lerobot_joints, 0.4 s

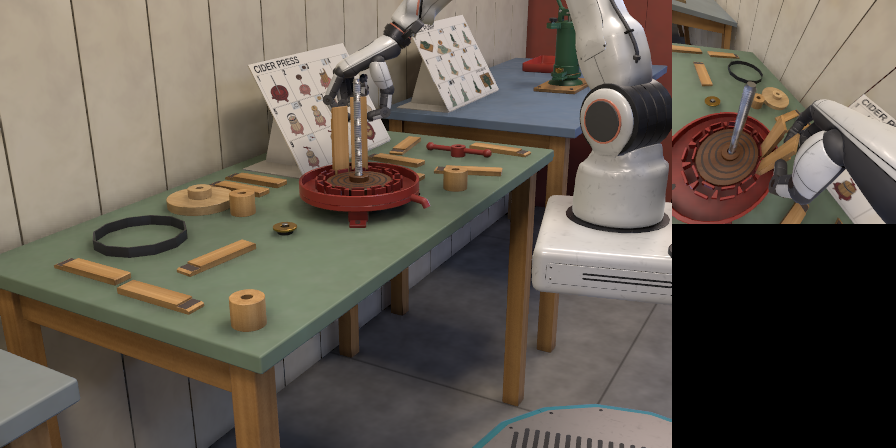R joints 38 21 97 29 62 -94, 607 -244 918, -1 15 -99, 96 27 3, 17, tips 25 40 154, 24 92 156, 9 64 89, -14 61 80, -31 59 73. Torso joints 420. Base. Camera 92 1375 1302, 32 -89 -34, -95 -32 -3
{"j1.pos": 38.4, "j2.pos": 21.0, "j3.pos": 96.9, "j4.pos": 29.4, "j5.pos": 62.1, "j6.pos": -94.3, "grip.pos": 12, "thumb_x.pos": 24.8, "thumb_y.pos": 39.9, "thumb_z.pos": 154.2, "index_x.pos": 24.4, "index_y.pos": 92.4, "index_z.pos": 156.1, "middle_x.pos": 9.2, "middle_y.pos": 63.9, "middle_z.pos": 89.4, "ring_x.pos": -14.2, "ring_y.pos": 60.6, "ring_z.pos": 79.8, "little_x.pos": -31.2, "little_y.pos": 59.3, "little_z.pos": 72.6, "t1.pos": 420.5, "forward.pos": 0.0, "left.pos": 0.0, "turn_left.pos": 0.0}

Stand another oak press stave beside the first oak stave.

{"j1.pos": 38.2, "j2.pos": 20.6, "j3.pos": 98.2, "j4.pos": 30.6, "j5.pos": 60.3, "j6.pos": -95.0, "grip.pos": 1, "thumb_x.pos": 25.8, "thumb_y.pos": 45.3, "thumb_z.pos": 152.4, "index_x.pos": 25.2, "index_y.pos": 87.1, "index_z.pos": 153.8, "middle_x.pos": 9.2, "middle_y.pos": 63.9, "middle_z.pos": 89.3, "ring_x.pos": -14.4, "ring_y.pos": 60.9, "ring_z.pos": 79.4, "little_x.pos": -30.5, "little_y.pos": 59.3, "little_z.pos": 72.6, "t1.pos": 420.5, "forward.pos": 0.3, "left.pos": 0.0, "turn_left.pos": 0.0}
